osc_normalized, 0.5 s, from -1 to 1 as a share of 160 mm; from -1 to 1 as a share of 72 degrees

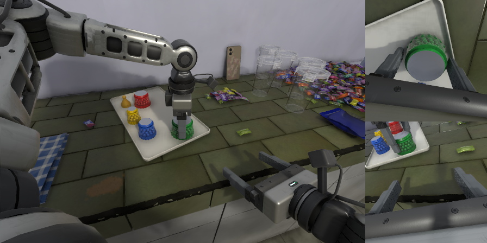R 394 63 42, 47 82 -32, 87 -50 0, 98. L 439 275 34, 0 0 -100, -82 -57 0, 78. Base. Head 34 38. Camera 111 49 356, 65 45 -61, 57 -83 0

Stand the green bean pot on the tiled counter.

[-0.003, 0.000, -0.009, 0.000, 0.000, 0.000, -0.76, 0.002, -0.002, -0.008, 0.002, 0.001, 0.000, -0.33, 0.000, 0.000, 0.000, 0.000, 0.000]
